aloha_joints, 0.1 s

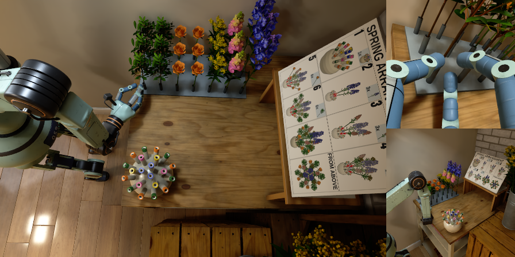R joints 15 41 129 -80 -88 94, 406 128 87, 43 90 -8, 90 -43 -6, 17, tips 0 -16 147, 15 8 146, -15 8 146. Torso joints 204. Base. Camera 589 -324 955, 4 32 -95, 100 1 4
[0.270, 0.715, 2.260, -1.392, -1.537, 1.632, 0.12, 0.000, -0.016, 0.147, 0.015, 0.008, 0.146, -0.015, 0.008, 0.146, 0.204, 0.000, 0.000, 0.000]

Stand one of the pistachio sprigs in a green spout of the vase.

[0.257, 0.711, 2.256, -1.379, -1.531, 1.632, 0.12, 0.000, -0.017, 0.146, 0.015, 0.008, 0.146, -0.015, 0.008, 0.146, 0.204, 0.000, 0.000, 0.000]
